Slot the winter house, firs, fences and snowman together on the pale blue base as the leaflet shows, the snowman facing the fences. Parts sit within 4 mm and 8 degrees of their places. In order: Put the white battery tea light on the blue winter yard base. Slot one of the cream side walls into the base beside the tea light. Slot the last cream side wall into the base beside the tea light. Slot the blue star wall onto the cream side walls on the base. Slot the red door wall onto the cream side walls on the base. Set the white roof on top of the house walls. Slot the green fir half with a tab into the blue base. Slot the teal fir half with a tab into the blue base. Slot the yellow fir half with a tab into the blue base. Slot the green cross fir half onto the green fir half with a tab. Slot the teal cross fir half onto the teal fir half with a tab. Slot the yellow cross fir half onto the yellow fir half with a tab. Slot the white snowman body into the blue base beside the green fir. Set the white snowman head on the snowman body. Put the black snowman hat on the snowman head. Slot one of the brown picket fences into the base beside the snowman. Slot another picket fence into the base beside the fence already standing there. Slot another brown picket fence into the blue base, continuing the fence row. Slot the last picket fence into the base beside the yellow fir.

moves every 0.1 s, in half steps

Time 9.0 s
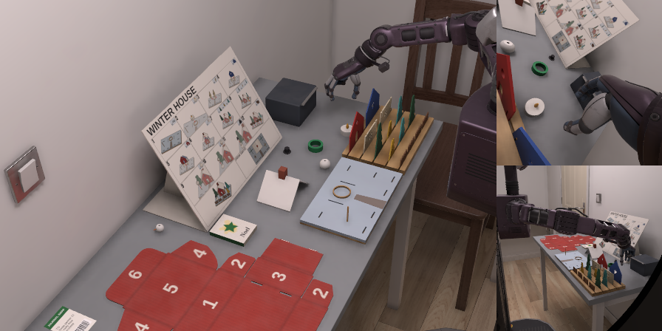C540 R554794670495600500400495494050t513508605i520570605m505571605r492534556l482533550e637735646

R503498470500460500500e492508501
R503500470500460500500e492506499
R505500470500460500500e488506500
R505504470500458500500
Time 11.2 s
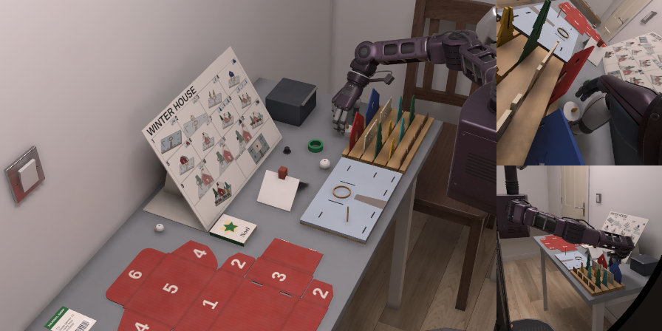C540 R556810657497600496431495427050t513508605i520570605m505571605r492534556l482533550e625747644

R502524498e496506497
R500516498
hold
hold
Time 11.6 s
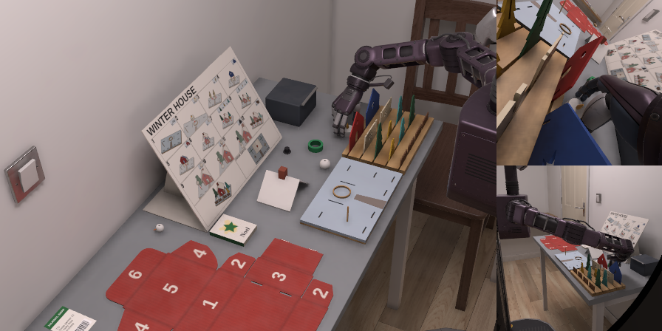C540 R556813657497600496431495427050t513508605i520570605m505571605r492534556l482533550e623748644

hold
Rt500505500i500495500m500495500
hold
Rt500505500i500495500m500495500
Rt500504500i500495500m500495500
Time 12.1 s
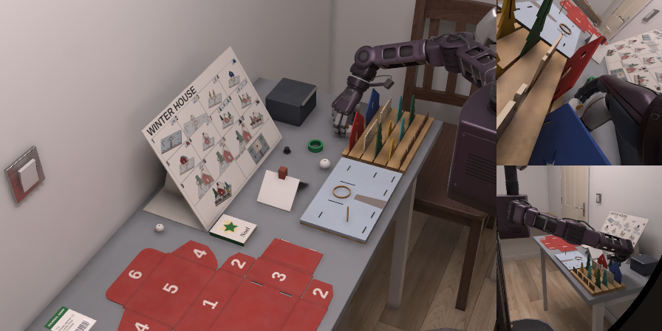C540 R556813657497600496431495427040t513513605i520565605m505565605r492534556l482533550e623748644

Rt500504500i500495500m500495500
Rt500504500i500495500m500495500
Rt500504500i500495500m500495500
Rt500501500i500499500m500499500
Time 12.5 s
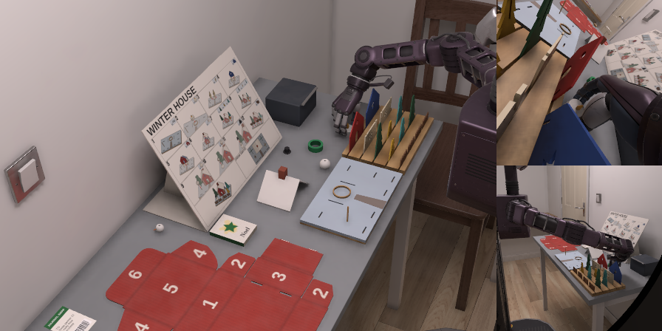C540 R556813657497600496431495427034t513515605i520560606m505561606r492534556l482533550e623748644

Rt500506499i500498499m500498499r500500498l500500499
Rt500507499l500500498
Rt500508499i500496499m500496499r500500497l501500498
Rt501507499l501500498
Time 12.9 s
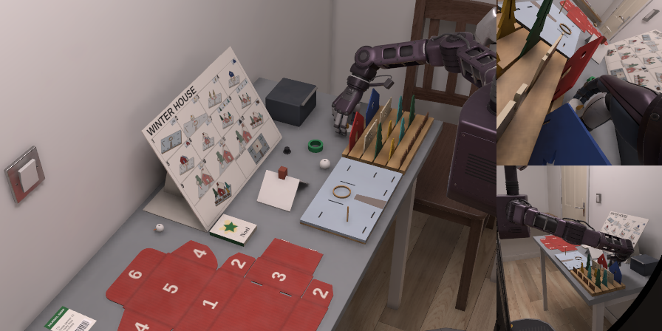C540 R556813657497600496431495427033t512516605i520561605m505561605r492534554l482533548e623748644

Rr500500498l501500498
R501494496i499496500r500500498l500500498
R501486496
R500478498
